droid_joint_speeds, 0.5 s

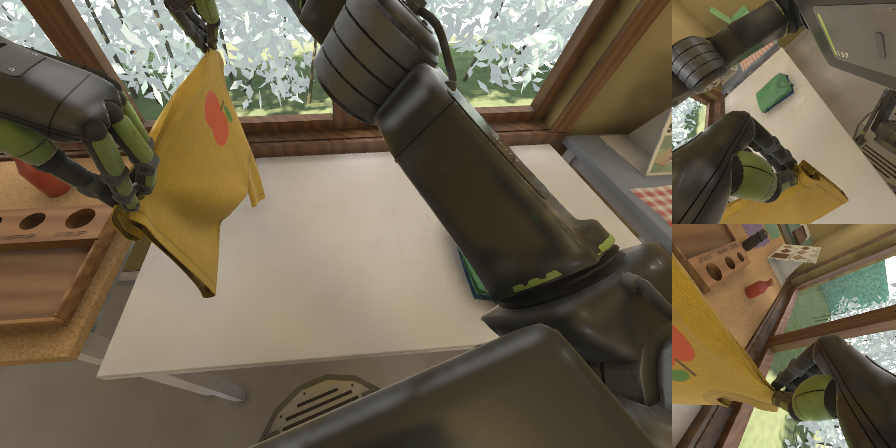R joints 107 -9 -57 7 86 -69 -67, 706 4 360, 43 -5 -90, 25 97 7, 0, tips 14 42 125, 21 55 127, 4 47 125, -12 47 122, -28 49 109. L joints 86 35 -40 107 121 -102 -20, 333 107 359, 0 0 -100, 27 96 0, 0, tips 15 -37 125, 21 -52 126, 5 -52 126, -12 -48 122, -28 -49 109. Torso joints 345. Base. Head -20 52. Camera 94 -24 546, 58 -21 -79, -34 -94 0

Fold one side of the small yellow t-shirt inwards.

[-0.17, 0.23, -0.05, 0.53, -0.07, 0.00, 0.26, 1.00, 0.000, 0.000, 0.000, 0.000, 0.000, 0.000, 0.000, 0.000, 0.000, 0.000, 0.000, 0.000, 0.000, 0.000, 0.000, -0.05, 0.00, -0.02, 0.06, -0.04, 0.04, 0.00, 1.00, 0.000, 0.000, 0.000, 0.000, 0.000, 0.000, 0.000, 0.000, 0.000, 0.000, 0.000, 0.000, 0.000, 0.000, 0.000, 0.000, 0.000, 0.000, 0.000, 0.00, 0.00]
